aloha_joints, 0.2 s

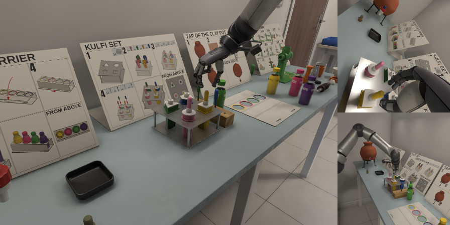R joints 139 1 -55 105 -97 67 62, 449 -372 167, 4 0 -100, 91 40 3, 29, tips 13 18 104, 20 59 105, 5 60 105, -9 35 50. Torso joints 696. Base. Camera 382 286 399, 25 -85 -46, -96 -29 2
[2.427, 0.011, -0.955, 1.833, -1.695, 1.163, 1.075, 0.36, 0.013, 0.018, 0.104, 0.020, 0.059, 0.105, 0.005, 0.060, 0.105, -0.009, 0.035, 0.050, 0.696, 0.000, 0.000, 0.000]

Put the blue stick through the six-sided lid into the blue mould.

[2.414, 0.123, -1.035, 1.704, -1.776, 1.235, 1.098, 0.38, 0.012, 0.018, 0.104, 0.020, 0.061, 0.105, 0.005, 0.062, 0.105, -0.009, 0.034, 0.054, 0.696, 0.000, 0.000, 0.000]
